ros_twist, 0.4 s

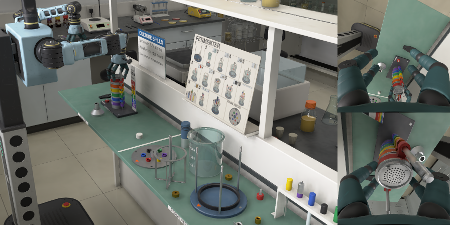R 484 77 188, -13 7 -99, -94 -33 10, 59, tips 19 -37 131, 19 38 131, -19 39 131, -19 -37 131. L 359 326 310, 0 0 -100, 94 35 0, 60, tips 19 38 131, 19 -38 131, -19 -38 131, -19 38 131. Base. Camera -364 -1909 925, 46 79 -41, 86 -51 0

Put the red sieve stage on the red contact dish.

right_twist: {linear: {x: 0.000, y: 0.000, z: -0.007}, angular: {x: 0.00, y: 0.00, z: 0.00}}
right_gripper: {position: 0.044}
right_thumb: {thumb_x: 0.000, thumb_y: -0.007, thumb_z: 0.001}
right_index: {index_x: 0.000, index_y: 0.013, index_z: 0.003}
right_middle: {middle_x: 0.000, middle_y: 0.010, middle_z: 0.003}
right_ring: {ring_x: 0.000, ring_y: -0.011, ring_z: 0.003}
left_twist: {linear: {x: 0.000, y: 0.000, z: 0.000}, angular: {x: 0.00, y: 0.00, z: 0.00}}
left_gripper: {position: 0.064}
left_thumb: {thumb_x: 0.000, thumb_y: 0.010, thumb_z: 0.000}
left_index: {index_x: 0.000, index_y: -0.010, index_z: 0.000}
left_middle: {middle_x: 0.000, middle_y: -0.010, middle_z: 0.000}
left_ring: {ring_x: 0.000, ring_y: 0.008, ring_z: -0.001}
cmd_vel: {linear: {x: 0.000, y: 0.000}, angular: {z: 0.000}}
